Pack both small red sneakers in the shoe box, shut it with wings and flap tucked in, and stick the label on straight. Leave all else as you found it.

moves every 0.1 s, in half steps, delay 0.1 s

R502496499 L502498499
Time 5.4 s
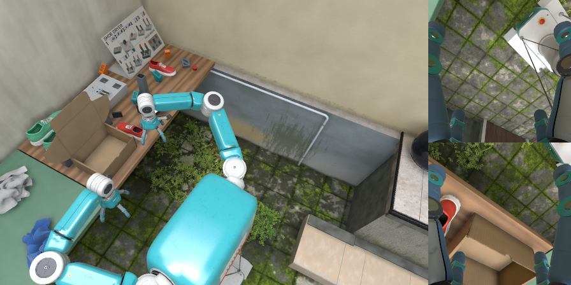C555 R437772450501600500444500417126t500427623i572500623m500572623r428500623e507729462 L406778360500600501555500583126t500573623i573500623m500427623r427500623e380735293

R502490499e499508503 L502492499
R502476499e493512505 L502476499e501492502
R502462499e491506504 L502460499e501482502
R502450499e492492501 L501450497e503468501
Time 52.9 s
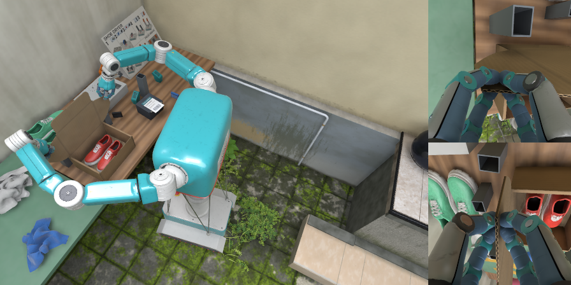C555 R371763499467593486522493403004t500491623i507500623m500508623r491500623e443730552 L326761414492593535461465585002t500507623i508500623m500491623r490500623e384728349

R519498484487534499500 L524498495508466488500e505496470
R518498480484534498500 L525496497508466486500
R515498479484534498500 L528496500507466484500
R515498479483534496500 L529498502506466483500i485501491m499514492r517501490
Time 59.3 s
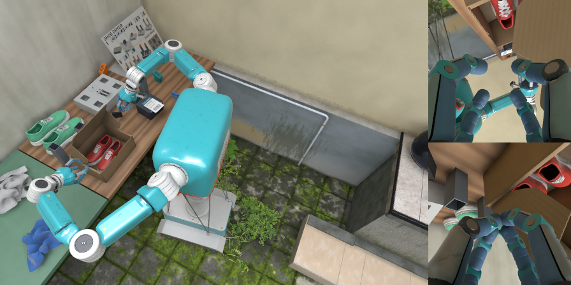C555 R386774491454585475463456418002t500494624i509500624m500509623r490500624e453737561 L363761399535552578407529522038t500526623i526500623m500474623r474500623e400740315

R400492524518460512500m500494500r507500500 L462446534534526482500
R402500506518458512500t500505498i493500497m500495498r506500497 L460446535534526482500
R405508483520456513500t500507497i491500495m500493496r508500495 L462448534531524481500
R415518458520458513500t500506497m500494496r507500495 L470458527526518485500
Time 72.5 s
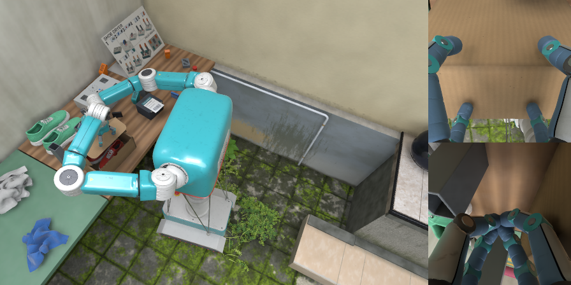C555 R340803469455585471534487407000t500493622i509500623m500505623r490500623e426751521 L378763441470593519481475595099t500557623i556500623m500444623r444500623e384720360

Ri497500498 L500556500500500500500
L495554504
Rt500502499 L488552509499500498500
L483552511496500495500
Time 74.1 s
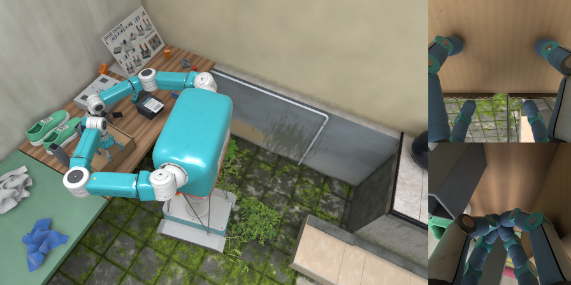C555 R341803468455585471534487407000t500494622i509500622m500505623r491500623e426751521 L381795439503600498478502597086t500552624i555500623m500452624r452500624e383738367

L506508498t500497500i491500500m500502500r502500500
Lt500499500i494500500m500499500r499500500
Li497500501m500498500r498500500
R502494499 L504504499t500504500i500500501m500493500r493500500
R501474504 L504484499499500498500t500505500i501500501m500492500r493500500
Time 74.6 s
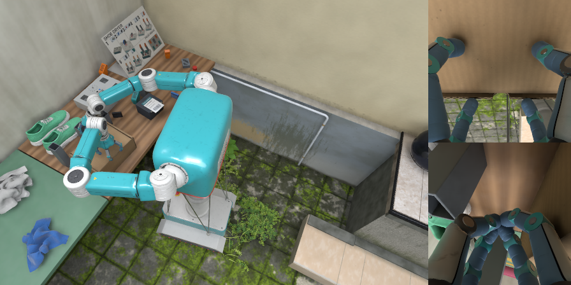C555 R341803468455585471534487407000t500494622i509500622m500505623r491500623e426751521 L381795439502600498478503597083t500550623i553500623m500453624r453500624e383738368

R504450509 L501460497500498500500t500495500i492500500m500504499r504500499
R507422519 L486432497503488503500t500486499i481500499m500517498r517500498
R514402525 L470422495504472505500t500478497i471500495m500529494r529500494
R528400532e516444552 L448436493504448505500t500497500i498500500m500501500r502500500
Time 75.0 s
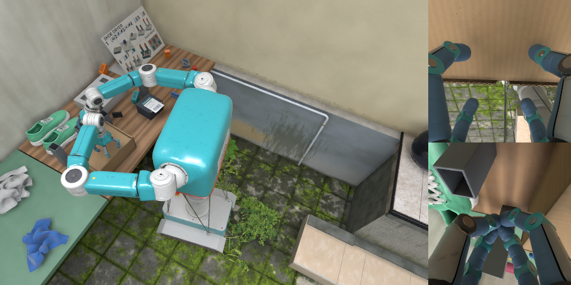C555 R342791471455584472534487407000t500494622i510500622m500505623r491500623e427746524 L379785438501600499471501596070t500543623i542500623m500459623r459500623e383734367

R542408537 L429456489503428503500t500495501i499500501m500501501r501500501
R555418541500500500500 L420466488501420502500t500498501i498500502m500501502r501500502
R561426540503496503500m500495497r504500498 L418468487501420502500t500490501i496500501m500504501r504500501
R551450532521480511500t500494501i506500501m500505500r495500500 L419468487501420502500t500495500i495500500m500504500r504500500
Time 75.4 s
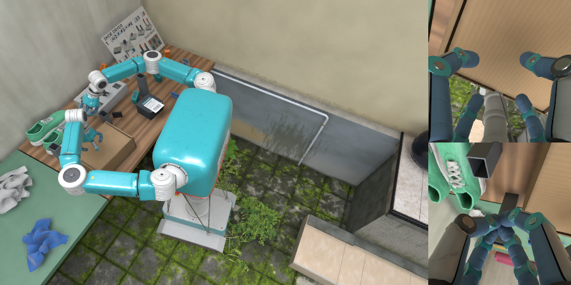C555 R353770481454584472535488407000t500494622i510500622m500505623r491500623e434733541 L360775435499600501421499561053t500534623i534500623m500467623r467500623e383727366

R538474520540464519500t500483502i522500503m500523502r478500502 L419468487503420501500t500495500i495500500m500504500r504500500
R531488514548456524500t500475501i532500501m500532500r468500501 L418470487503420501500t500492497i486500496m500513496r513500496
R532492515551454527500t500475500m500531500 L420470488501422502500t500498500i497500500m500503500r503500500
R534496517551452527500t500482499 L436474491501436502500t500495499i493500498m500507499r506500499
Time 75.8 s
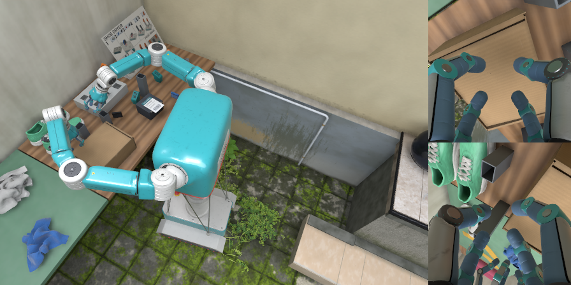C555 R359767485447583483558520421038t500475624i531500625m500526624r469500624e437729545 L344770433499600502401498511039t500526622i526500622m500474622r474500622e383725369

R534498517553452526500i507500499r493500499 L457480493501456502500t500503501i504500501m500496502r496500502
R536500516553454526500t500496500i502500499r498500499 L478490494501476502500m500497501
R536500516551454525500m500501500 Li504500501
R536500516551454525500i499500500r501500500 L502496499
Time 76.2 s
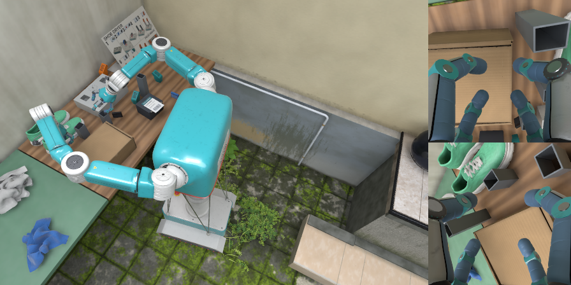C555 R367767489435576494571559462066t500461623i542500623m500540623r459500623e442725551 L336767431498600502402498482042t500528623i527500622m500473623r473500623e384723375

R534502517551454527500
R535502518551454527500
R535502518551454525500i499500500
R535502518551454525500t500499500i499500500m500499500r501500500
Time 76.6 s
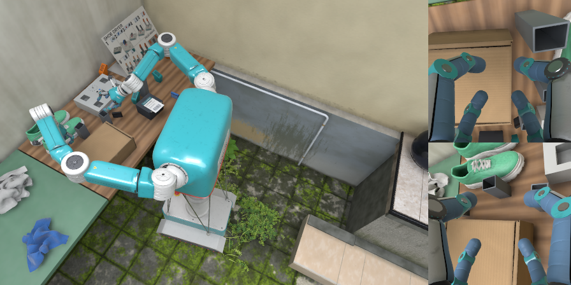C555 R375767493421561495559578520066t500461623i541500623m500540623r460500623e452722559 L336767431497600502402498483044t500529623i528500623m500472623r472500623e384723375

R534502517551454525500
R529500514540464521500
R521498509527474515500
R510498505514486508500
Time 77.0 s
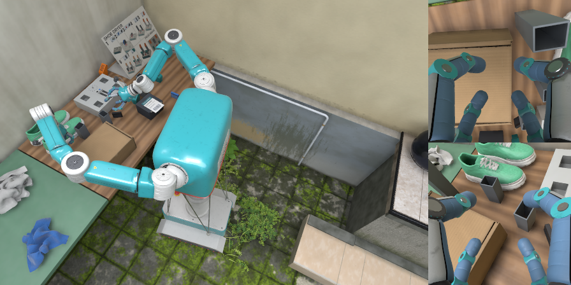C555 R380768496415551489537574555066t500460623i540500623m500540623r460500623e458722563 L336767432497600502402498483044t500529623i528500623m500472623r472500623e384723375

R504498500505496502500
hold
hold
B499500498
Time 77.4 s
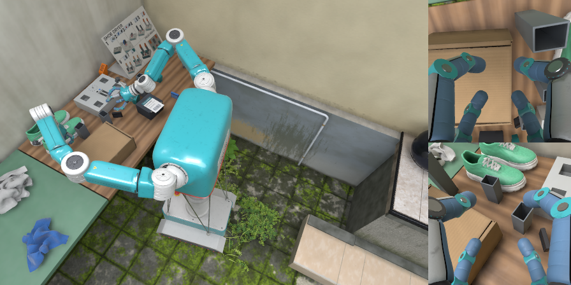C555 R381768497414550488533573560066t500460623i540500623m500540623r460500623e460722565 L336767431497600502402498483044t500529623i528500623m500472623r472500623e384723375

R500496500 B493500490
B481501475
R508494499 B468500460
L509492501 B459499450
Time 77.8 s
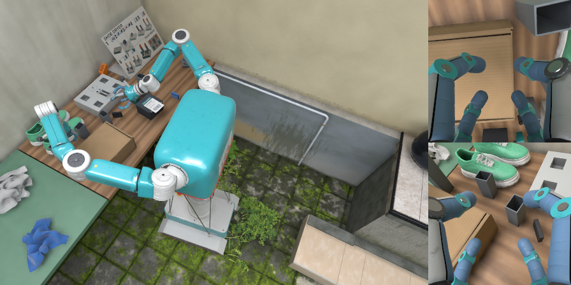C555 R389768500414550492537573558066t500460623i540500623m500540623r460500623e469721564 L341767437498600503401498488044t500529623i528500623m500472623r472500623e386723378

R506496498 B453499436
B451498427
R501498504 L501498504 B453497426
B458496426
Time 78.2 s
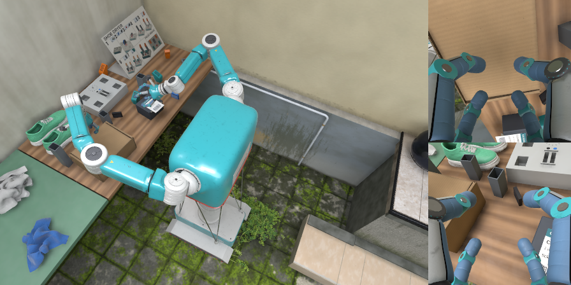C555 R420768505413550504544573552066t500460623i540500623m500540623r460500623e506722557 L363767449498600503400498502044t500529623i528500623m500472623r472500623e398723385

B467494432
L498500501 B480493444
L496502500
R496502501
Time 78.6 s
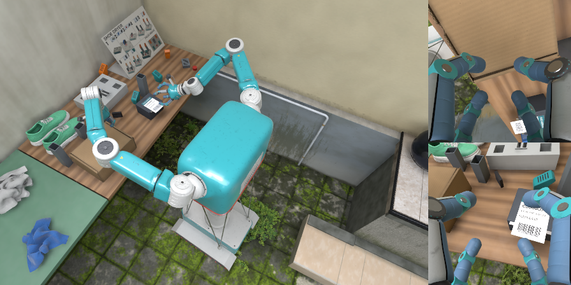C555 R442767509414550515550573547066t500460623i540500623m500540623r460500623e536721549 L379766461498600503401498514044t500529623i528500623m500472623r472500623e407723392

R495500498 L497500497
L499496492
hold
R502496499
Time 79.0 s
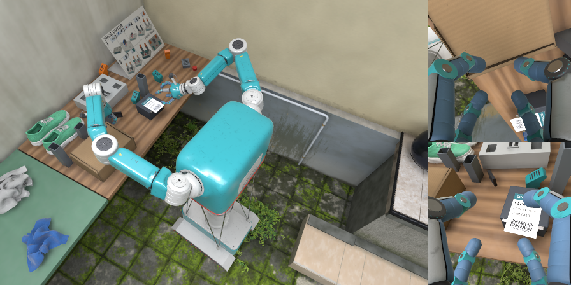C555 R444768511415550517552573545066t500460623i540500623m500540623r460500623e541722548 L380767464498600503401498517044t500529623i528500623m500472623r472500623e406723396

hold
hold
hold
hold
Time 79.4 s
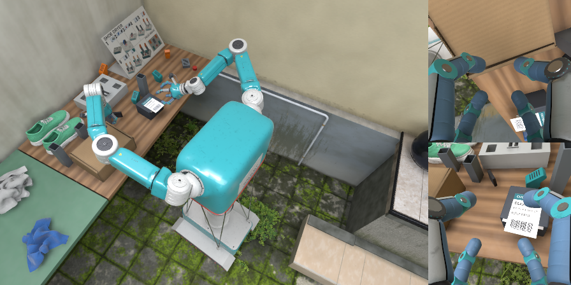C555 R444768511415550517552573545066t500460623i540500623m500540623r460500623e541721548 L379767464498600503401498517044t500529623i528500623m500472623r472500623e406723396

R502518499t500501500i499500500m500498500r501500500 B500500500
R501538497t500505500i493500499m500493499r507500499
R506544498t500503500i497500500m500497500r503500500
R504540499500502500500t500504499i494500499m500494499r506500499
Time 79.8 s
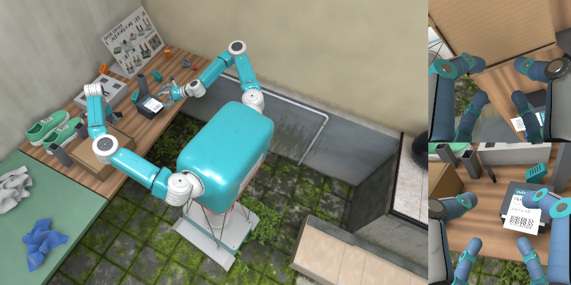C555 R444773510415550517552573545060t500463623i537500623m500536623r463500623e541725548 L380767464498600503401498517044t500529623i528500623m500472623r472500623e406723395

R502524499t500499500i501500500m500501500r499500500
R501506497t500499500i501500500r499500500
hold
hold
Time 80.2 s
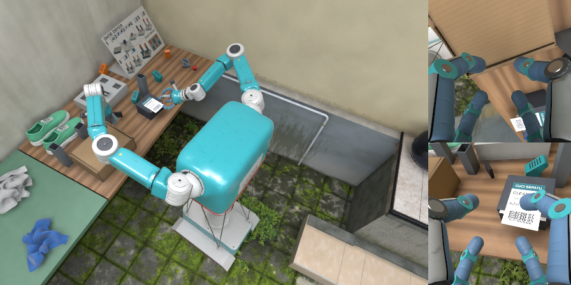C555 R444778510415550518552573545059t500463623i536500623m500536623r464500623e539729549 L379767464498600503401498517044t500529623i528500623m500472623r472500623e406723396

hold
hold
R498508501499500498500t500508500i492500500m500492500r508500500
R495522504497500497500t500512500i488500500m500489500r511500500
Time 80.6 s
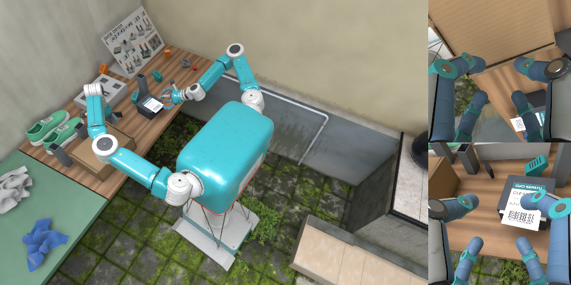C555 R444778510415550518552573545060t500463623i536500623m500536623r464500623e539729549 L379767464498600503401498517044t500529623i528500623m500472623r472500623e406723396

R491538510495500493500t500504500i497500500m500497500r503500500
R488548513494500490500t500504499i493500498m500492498r507500498
R485554512491498488500t500503500i497500500m500497500r503500500
R485556512491498488500t500504499i495500499m500495499r505500499
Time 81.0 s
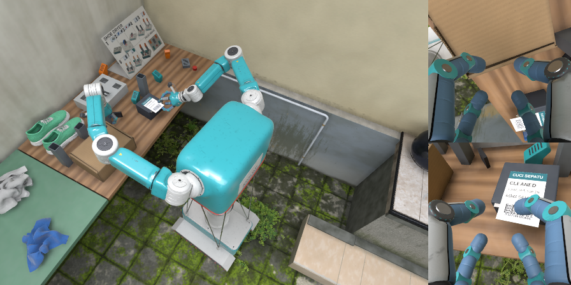C555 R441788513419556515557571542042t500472623i528500622m500527622r472500622e537732548 L379767464498600503401498517044t500529623i528500623m500472623r472500623e406723396

R485556512491500488500t500507498i491500497m500491497r509500497
R485554512491500488500t500501501i499500501m500499501r501500501
R484548515494500490500t500501500i498500500m500497500r502500500
R484540515494500491500t500497501i504500502m500504502r496500502
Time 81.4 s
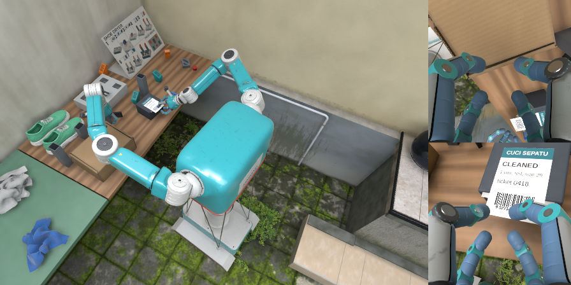C555 R438801516424564511563568537032t500477622i523500622m500522622r477500622e534737547 L379767464498600503401498517044t500529623i528500623m500472623r472500623e406723396

R484524513t500499501i502500501m500502501r498500501
R483508511t500499501
R486500508
R491496506
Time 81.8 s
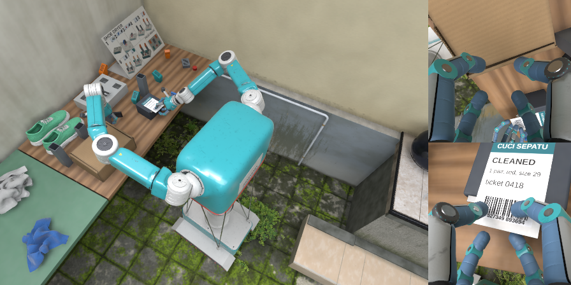C555 R434806519426566510564567536036t500475623i525500623m500524623r475500623e530739546 L379767464498600503401498517044t500529623i528500623m500472623r472500623e406723396

hold
hold
R502498499t500505500i496500500m500496500r504500500
Ri495500500m500495500r505500500
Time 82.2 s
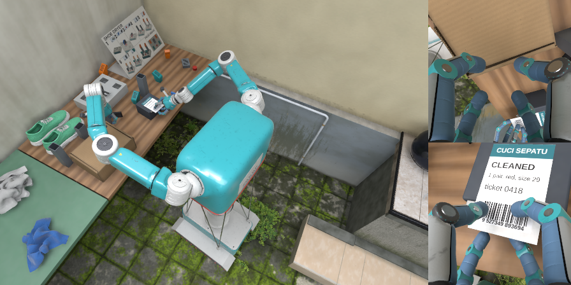C555 R433806519426566510564567536036t500475623i525500623m500524623r475500623e530738546 L379767464498600503401498517044t500529623i528500623m500472623r472500623e406723396

Rt500506500i495500500m500495500r505500500
Rt500506500i495500500m500495500r505500500
Rt500506500i500500499m500495500r505500500
Rt500506500m500495500r501500500
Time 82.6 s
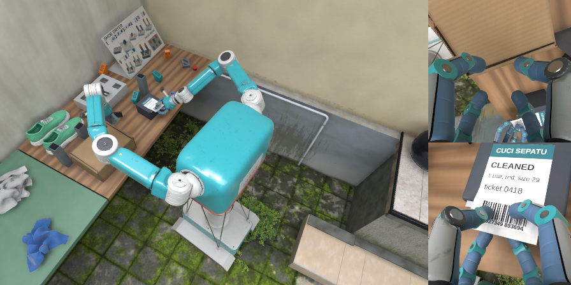C555 R433806519425566510564567536021t500484623i522500624m500518623r480500624e530739546 L379767464498600503401498517044t500529623i528500623m500472623r472500623e406723396

Rt500506500m500494500
Rt500506500m500494500
Rt500506500m500494500
Rt500506500i501500501m500494500
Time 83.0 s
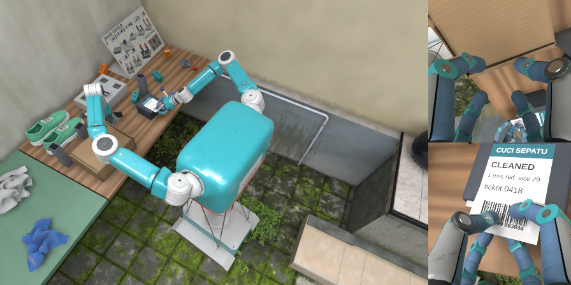C555 R433806519426566510564567536009t500490624i522500623m500513624r481500623e530739546 L379767464498600503401498517044t500529623i528500623m500472623r472500623e406723396

Rt500506500m500494500
Rt500500499m500493499
Rt500505497i494500498m500492496r507500497
Rt500509494i488500495m500487492r513500494
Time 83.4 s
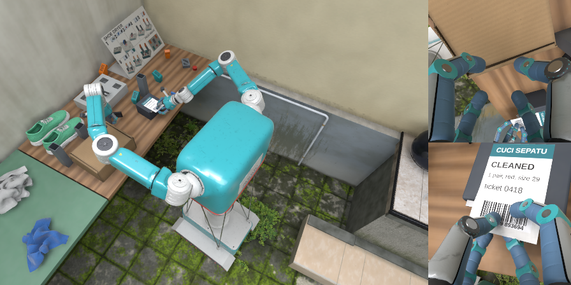C555 R433806519426566510564567536004t500492624i523500624m500509625r480500624e530739546 L379767464498600503401498517044t500529623i528500623m500472623r472500623e406723396

Rt500511494i488500495m500488492
Ri490500495m500487491r512500494
Rt500512494i492500497m500486491r512500495
Rt500512493i493500497m500485490r512500494
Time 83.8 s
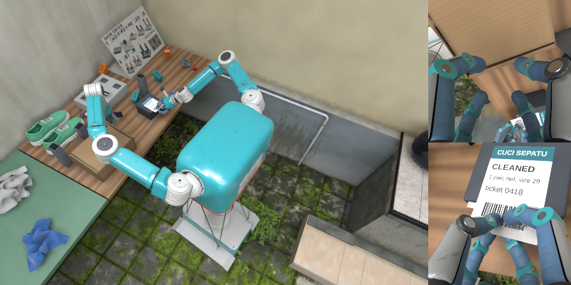C555 R433806519425565510564568536001t500493623i514500620m500507623r486500621e530738546 L379767464498600503401498517044t500529623i528500623m500472623r472500623e406723396

Rt500513493i493500497r512500494
R502502499
R500494500
R497484503
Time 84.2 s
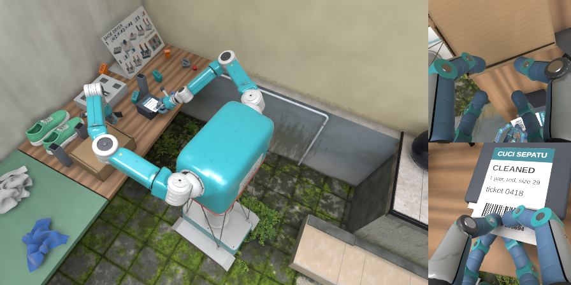C555 R433805519425565510564568536000t500494623i511500619m500507622r488500621e530738546 L379767464498600503401498517044t500529623i528500623m500472623r472500623e406723396

R493468505
R492454507i499500500m500485491r507500496
R493448505t500511493i498500499r505500497
R493444505
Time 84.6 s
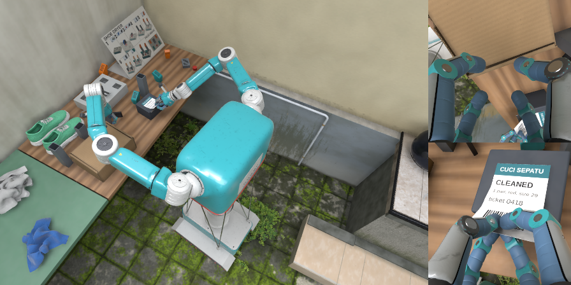C555 R431797521426566510564567536000t500495623i509500618m500505622r491500619e529731546 L379767464498600503401498517044t500529623i528500623m500472623r472500623e406723396

R495430504t500509494i500500499m500489493r502500499
R498414501t500508495i502500501m500491495r499500500
R503400497
R505394491
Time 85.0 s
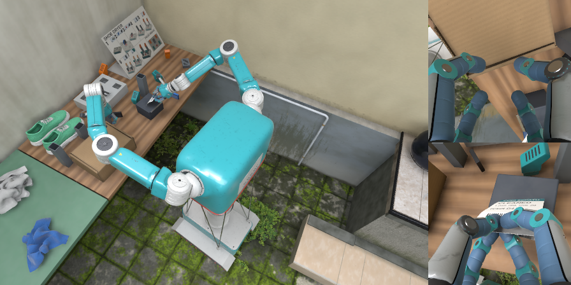C555 R430779521426566510564567536000t500495623i511500619m500506622r490500619e531718545 L379767464498600503401498517044t500529623i528500623m500472623r472500623e406723396

R502396478499502498500i499500500m501491495r501500500
R494406457499504498500
R483432429500512500500
R476462406500522500500
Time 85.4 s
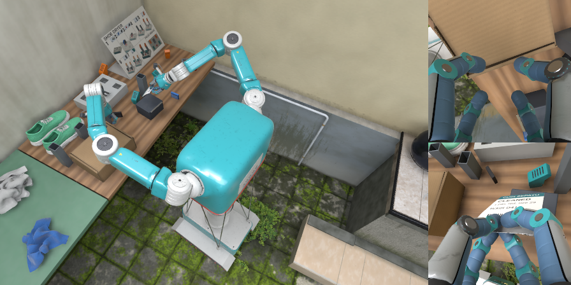C555 R428760512427567513567567533000t500495623i511500619m500506622r490500620e528705540 L379767464498600503401498517044t500529623i528500623m500472623r472500623e406723396

R470484396500526500500i498500499m501491495
R469496394500524500500m501491495
R469500394501522502500i498500498m502491495
R471500398501522502500m502491494
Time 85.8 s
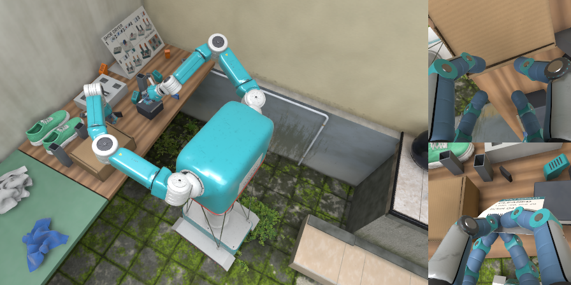C555 R422759493430567525571567522000t500495623i511500619m500506622r490500620e512703531 L379767464498600503401498517044t500529623i528500623m500472623r472500623e406723396

R478500416500518500500m502491495
R485500439500512500500m502491495
R494498468498506501500m502492495r501500500
Rm502491495
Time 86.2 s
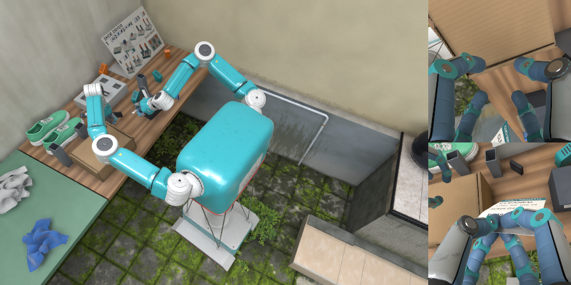C555 R418759477433566533573567513000t500495623i511500618m500506622r490500620e497703515 L379767464498600503401498517044t500529623i528500623m500472623r472500623e406723396

Rt501507496m502491495r500500501
Rt501507496m502492495
Rt501507496i498500499m502492495r501500500
Rt501507496m502492495
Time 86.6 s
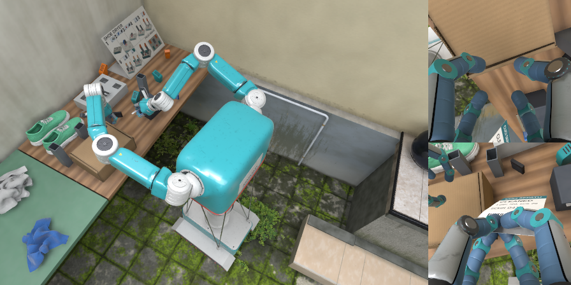C555 R418759476433567533573567513000t500495623i511500618m500506622r489500621e496703514 L379767464498600503401498517044t500529623i528500623m500472623r472500623e406723396

R500498500t501507496m502492496
Rt501507496m502492496
R500498500t501507496i497500499m502492496r501500499
Rt501507496m502492495
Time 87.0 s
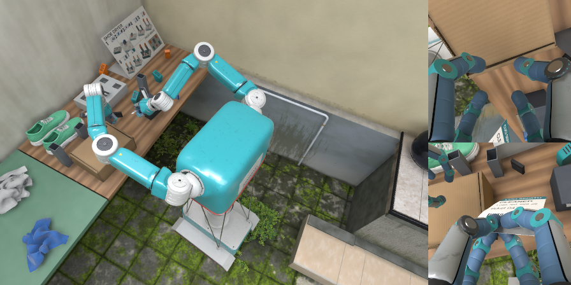C555 R417759477433567533573567513000t500495623i511500618m500506622r489500621e496703514 L379767464498600503401498517044t500529623i528500623m500472623r472500623e406723396

Rt501507496i497500498m502492495
Rt501507496m502492496
Rt501507496m503492496 B502500504
Rt501507496m503492496 B509500515
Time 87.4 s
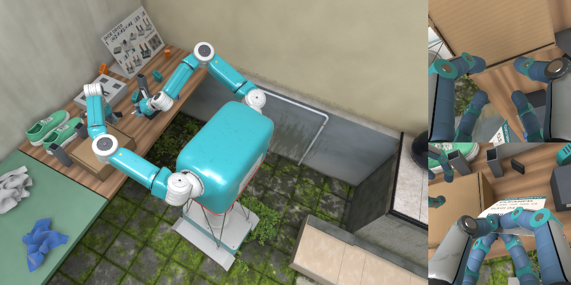C555 R417759477433566533573567513000t500495623i510500618m500506622r489500621e496703514 L379767464498600503401498516044t500529623i528500623m500472623r472500623e406723396

Rt501507496m503492496 B518501531
Rt501507496m503492496 L497500497 B526502547
R495500498t501507496m503492496 B533503557
Rt501507496m503492495 B538505562
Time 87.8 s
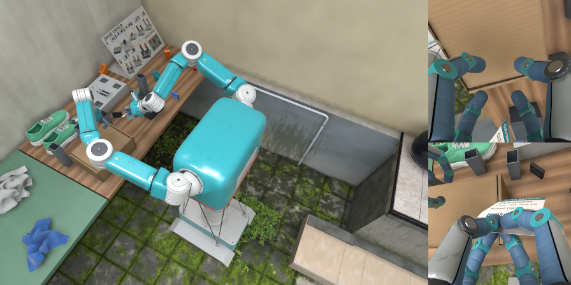C555 R404759470430566525571567521000t500495623i510500618m500506622r489500621e481703516 L367767453498600503400498505044t500529623i528500623m500472623r472500623e402723390

Rt501507496i497500498m503492495 L497498499 B540507560
Rt501507496m503492495 B539509551
Rt501507496m503492496 L500498500 B536511537
Rt501507496m503492496 B531513527
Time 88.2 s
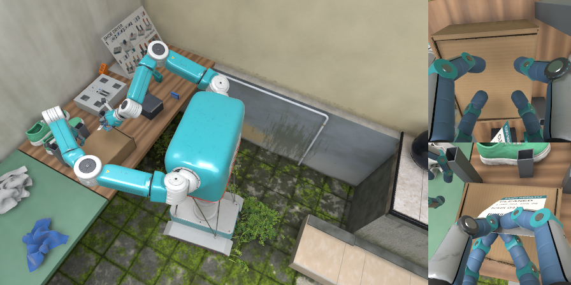C555 R378759451426567508564567537000t500495623i510500618m500506622r489500621e444703513 L347767426497600503402498482044t500529623i528500623m500472623r472500623e396723372

Rt501507496m503492496 B524515515
R506496500t501507496m503492496 L505494502 B515516500
R507494502t501507496m503492496
Rt501507496m503492496
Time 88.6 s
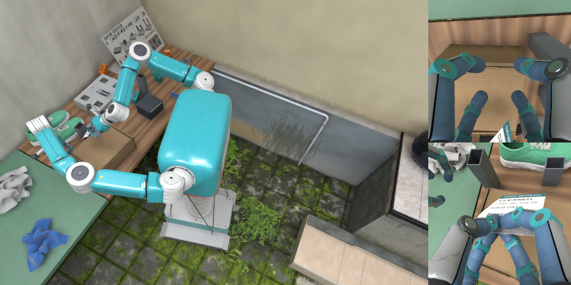C555 R369759447426567504562567540000t500495623i510500618m500506622r489500621e427703512 L338767421497600503403498477044t500529623i528500623m500472623r472500623e390723368

Rt501507496m503492495
Rt501507496m503492495
Rt501507496m503492496r500501500
Rt501507496m503492496
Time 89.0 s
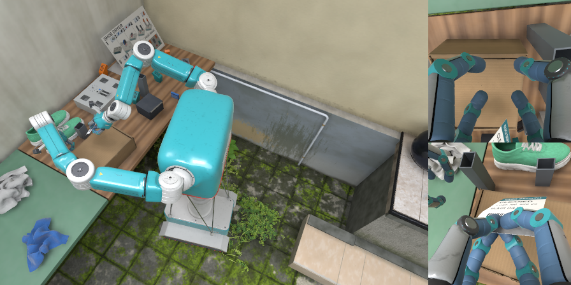C555 R369759448426567504562567540000t500495623i510500617m500506622r489500621e428703512 L339767421497600502403498477044t500529623i528500623m500472623r472500623e391723368

Rt501507496m503492496
R504496499t501507496m503492496
Rt501507496m503492496
Rt501507496m503492496r501501500
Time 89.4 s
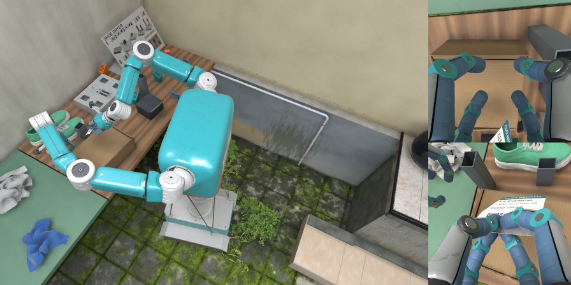C555 R370759447425566504562567540000t500495623i510500617m500506622r489500621e427703512 L339767421497600502403498477044t500529623i528500623m500472623r472500623e391723368

R502500499t501507496m503492496r501501500 L502500499 B500500500
R501510497t501507496m503492496r501501500 L497514499
R505522496t501507496m503492495r501501499 L497524497
R496542501500502500500t501507496m503492495r501501499 L491532504500502500500
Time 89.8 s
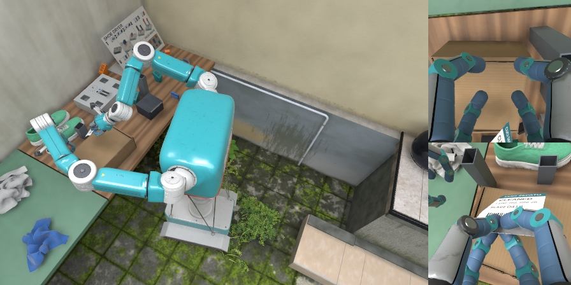C555 R371761446425566504562567541000t500495623i510500617m500506622r489500621e428704512 L340769420497600502403498476044t500529623i528500623m500472623r472500623e392724367

R494552502t501507496m503492495r501501499 L488532503
R500540500t501507496m503492496r501501500
R504522499t501507496m503492496r501501500 L504498500
R502508499t501507496m503492496r501501500
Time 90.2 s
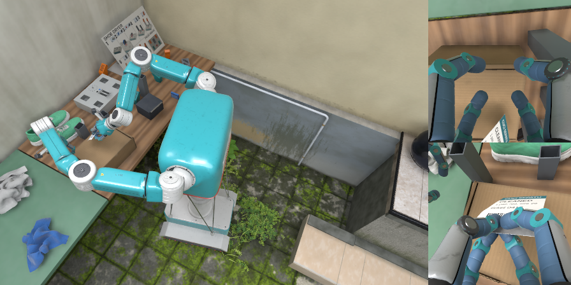C555 R369771447425566505562567540000t500495623i510500617m500506622r489500621e425710511 L337774421497600502403498477044t500529623i528500623m500472623r472500623e391727369

Rt501507496m503492496r501501500
R502498499t501507496m503492495r501501499 L501496497
Rt501507496i497501498m503492495r501501499
R503496497t501507496m503492495r501501499
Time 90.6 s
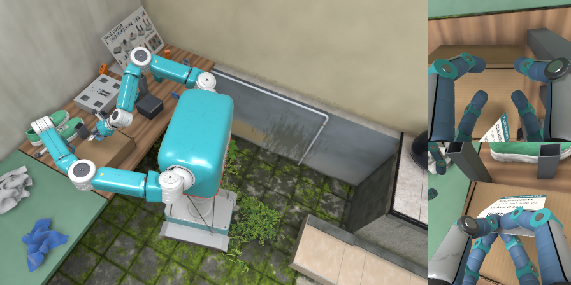C555 R369771447425566505562567540000t500495623i510500617m500506622r489500621e425710511 L337774421497600502403498477044t500529623i528500623m500472623r472500623e391727369

Rt501507496m503492496r500501500 L501498497
R500502500498502501500t501507496m503492496r500501500 L502500499
R503510501493506505500t501507496m503492496r501501500 L506500504
R503522503488512509500t501507496m503492496r501501500 L508500510
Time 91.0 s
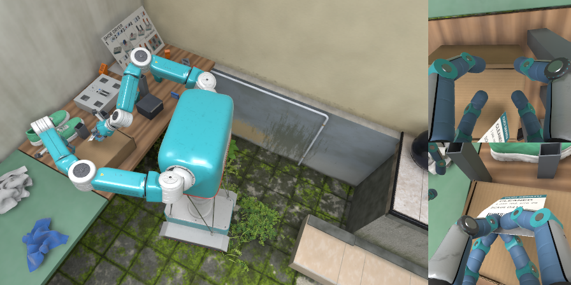C555 R369773447425566505562569537000t500495623i510500617m500506622r489500621e424712510 L338774421497600502403498477044t500529623i528500623m500472623r472500623e391727369

R503530503485516510500t501507496i497501498m503492496r501501500 L511502513
R506536500485514512500t501507496m503492496r501501500 L512504515
R513536495490512513500t501507496m503492496r501501500 L512506515
R519536493495508510500t501507496i497501498m503492495r501501499 L512506515
